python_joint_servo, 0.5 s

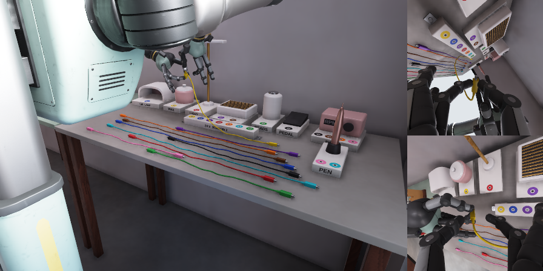R joints 101 13 -93 83 -58 1 -102, 637 117 1020, 31 46 -83, 1 -88 -48, 39, tips 0 -29 145, 23 103 129, 0 28 147, -23 103 129. L joints 93 48 -105 75 -32 55 -76, 647 157 986, 2 -88 -47, 77 -29 57, 7, tips 0 13 144, 23 -78 145, 0 -11 146, -23 -78 145. Torso joints 690. Base. Camera -255 -529 1180, 77 50 -39, 54 -84 -1
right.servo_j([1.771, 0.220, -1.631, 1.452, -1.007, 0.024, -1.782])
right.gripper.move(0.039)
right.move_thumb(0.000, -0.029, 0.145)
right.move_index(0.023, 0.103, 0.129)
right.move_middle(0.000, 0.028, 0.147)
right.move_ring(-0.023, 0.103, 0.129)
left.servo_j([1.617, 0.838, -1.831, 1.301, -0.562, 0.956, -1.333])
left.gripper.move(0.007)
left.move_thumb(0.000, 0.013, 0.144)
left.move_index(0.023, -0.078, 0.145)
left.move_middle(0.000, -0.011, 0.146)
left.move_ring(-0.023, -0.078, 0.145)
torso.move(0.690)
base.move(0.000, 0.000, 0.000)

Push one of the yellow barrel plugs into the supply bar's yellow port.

right.servo_j([1.715, 0.226, -1.641, 1.489, -0.925, -0.058, -1.786])
right.gripper.move(0.021)
right.move_thumb(0.000, -0.020, 0.145)
right.move_middle(0.000, 0.018, 0.147)
left.servo_j([1.617, 0.838, -1.831, 1.300, -0.561, 0.957, -1.333])
left.gripper.move(0.000)
left.move_thumb(0.000, 0.006, 0.141)
left.move_middle(0.000, 0.001, 0.141)
